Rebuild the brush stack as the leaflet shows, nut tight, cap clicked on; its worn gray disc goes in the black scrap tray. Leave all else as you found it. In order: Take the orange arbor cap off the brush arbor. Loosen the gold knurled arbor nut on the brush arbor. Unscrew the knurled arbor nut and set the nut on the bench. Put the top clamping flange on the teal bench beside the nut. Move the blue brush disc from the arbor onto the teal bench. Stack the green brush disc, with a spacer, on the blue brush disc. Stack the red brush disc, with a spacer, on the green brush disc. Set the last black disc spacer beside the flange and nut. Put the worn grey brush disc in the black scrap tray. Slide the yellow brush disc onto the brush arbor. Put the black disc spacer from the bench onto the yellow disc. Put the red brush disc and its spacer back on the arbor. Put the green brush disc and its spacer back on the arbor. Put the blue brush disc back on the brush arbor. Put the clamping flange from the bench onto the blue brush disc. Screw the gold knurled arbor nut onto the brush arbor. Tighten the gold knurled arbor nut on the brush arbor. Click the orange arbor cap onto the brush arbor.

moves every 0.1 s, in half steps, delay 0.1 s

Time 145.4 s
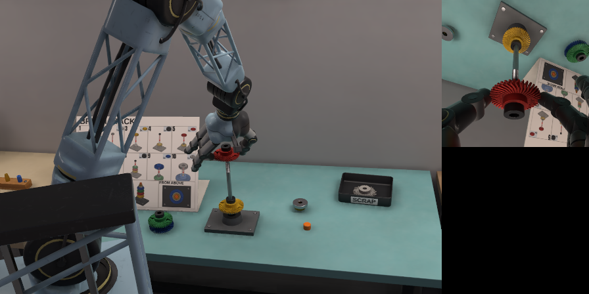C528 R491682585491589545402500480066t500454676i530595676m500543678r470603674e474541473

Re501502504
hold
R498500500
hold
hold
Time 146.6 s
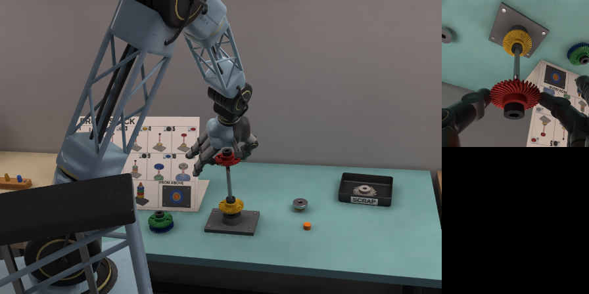C528 R491686585491589545402500480066t500454676i530595676m500543678r470603674e476543475

R500508500
R500506498
R500504500
hold
R500500500
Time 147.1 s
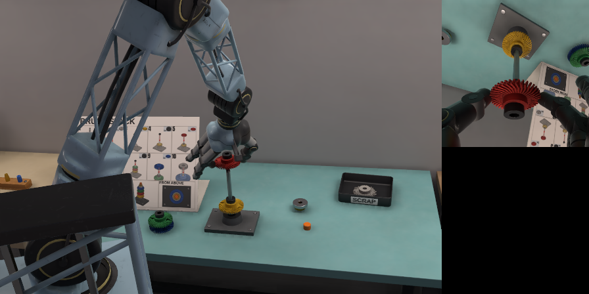C528 R491688585491589545402500480066t500454676i530595676m500543678r470603674e477544476

hold
hold
R500506500
R500514500
R500518500
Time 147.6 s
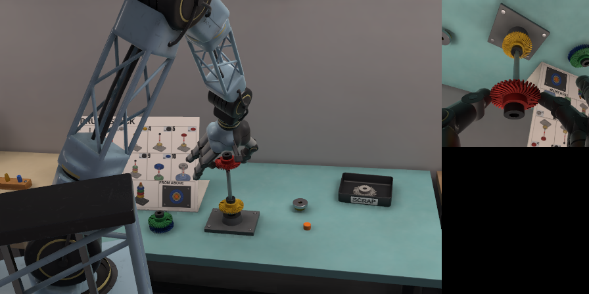C528 R491688585491589545402501480066t500454676i530595676m500543678r470603674e478544476

R500518500
R500518500
R500524500t500514498i500499501m500478496
R500540500t500512498m500481496
R500560500t500511499m500483497
